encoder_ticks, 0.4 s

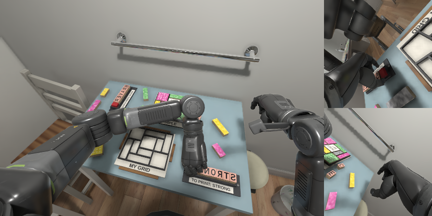R joints 26 16 -10 132 15 -93 12, 482 -179 190, 33 3 -94, 93 18 33, 34, tips 14 13 124, 15 80 125, 7 44 74, -10 40 66, -21 39 60. L joints 60 16 -71 91 98 -96 -114, 329 -21 43, 0 -31 -95, 100 2 0, 25, tips 16 -19 125, 15 -74 126, 7 -43 74, -10 -41 66, -21 -39 59. Torso joints 262. Base. Camera 103 21 589, 63 19 -75, 27 -96 -2
2349,2230,1931,3546,2213,988,2182,34,14,13,124,15,80,125,7,44,74,-10,40,66,-21,39,60,2727,2233,1241,3081,3164,959,755,25,16,-19,125,15,-74,126,7,-43,74,-10,-41,66,-21,-39,59,262,0,0,2048

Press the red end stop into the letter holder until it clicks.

2348,2230,1931,3546,2213,989,2182,33,14,13,124,15,80,125,7,44,74,-10,40,66,-21,39,60,2716,2231,1234,3067,3151,967,740,25,15,-19,125,16,-75,125,6,-44,73,-10,-41,65,-21,-39,59,262,0,0,2048
